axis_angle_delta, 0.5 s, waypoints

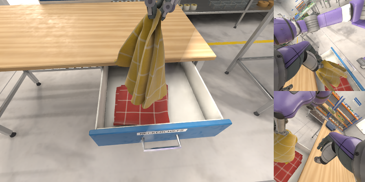R 590 -69 1068, 5 4 -100, 3 100 4, 30, tips 15 24 124, 21 69 125, 4 70 125, -13 70 122. L 431 -67 1067, 0 4 -100, 1 100 4, 0, tips 15 -33 124, 21 -46 124, 5 -49 127, -13 -47 122. Base. Head -5 52. Camera 199 -6 1153, 61 -5 -79, -9 -100 0

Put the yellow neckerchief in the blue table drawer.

right position: 0.2 -1.4 0.2; rotation: -0.41 -0.91 0.01 0.8; gripper: 5.4; thumb: 0.0 -1.4 0.0; index: 0.0 1.4 0.0; middle: 0.0 1.4 0.0; ring: 0.0 1.4 0.0
left position: 0.1 0.7 0.2; thumb: 0.6 -3.9 -2.1; index: -0.3 2.2 -1.3; middle: 0.0 1.5 -0.8; ring: 0.0 0.0 0.0
head: -0.2 -0.1
